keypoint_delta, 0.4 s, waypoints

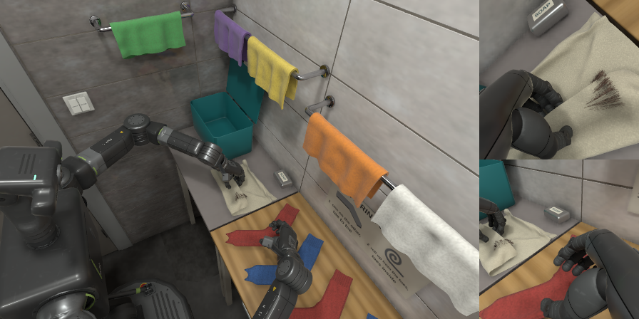R 94 826 441, -49 73 47, 60 -10 80, 47, tips 15 16 124, 21 78 125, 4 78 125, -13 78 121, -28 80 109. L -29 896 696, -12 99 -6, -89 -14 -44, 20, tips 16 -33 123, 21 -67 125, 4 -70 124, -12 -67 122, -28 -69 109. Base. Camera 1755, 0 73 69, 100 0 0

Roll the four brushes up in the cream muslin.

R500500500497500496502499503t500500500i500500500m500500500r500500500l500500500 L515501506486493494473497487t500497500i500502500m500502500r500503499l500503500
